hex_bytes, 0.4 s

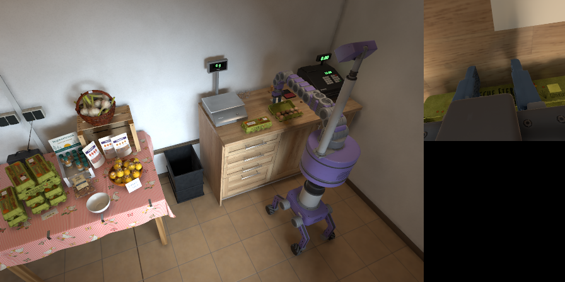R 598 1312 1925, 6 99 -12, 91 0 42, 45. Base. Camera 1502, 0 68 73, 100 0 0

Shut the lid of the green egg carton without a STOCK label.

8077FB87E80080080086A800800800
